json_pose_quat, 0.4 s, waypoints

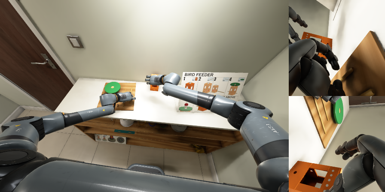R 714 2 131, 72 0 -70, -1 100 0, 96, tips 17 -10 123, 29 103 125, 6 104 125, -18 103 121. L 604 190 29, 58 1 -82, -30 93 -20, 9, tips 17 -28 108, 25 -64 109, 6 -44 75, -13 -40 67. Head 7 52. Camera 125 9 692, 62 8 -78, 12 -99 0
{"right": {"position": [0.714, 0.002, 0.131], "rotation": [0.388, -0.003, 0.922, -0.001], "gripper": 0.096, "thumb": [0.017, -0.010, 0.123], "index": [0.029, 0.103, 0.125], "middle": [0.006, 0.104, 0.125], "ring": [-0.018, 0.103, 0.121]}, "left": {"position": [0.604, 0.190, 0.029], "rotation": [0.298, -0.177, 0.937, -0.049], "gripper": 0.009, "thumb": [0.017, -0.028, 0.108], "index": [0.025, -0.064, 0.109], "middle": [0.006, -0.044, 0.075], "ring": [-0.013, -0.040, 0.067]}, "head": [0.122, 0.900]}

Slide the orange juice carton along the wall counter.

{"right": {"position": [0.739, 0.005, 0.131], "rotation": [0.388, -0.004, 0.922, -0.001], "thumb": [0.017, -0.009, 0.123], "middle": [0.006, 0.103, 0.125], "ring": [-0.018, 0.104, 0.121]}, "left": {"position": [0.607, 0.182, 0.013], "rotation": [0.302, -0.175, 0.936, -0.051], "index": [0.026, -0.064, 0.109], "ring": [-0.013, -0.040, 0.068]}}
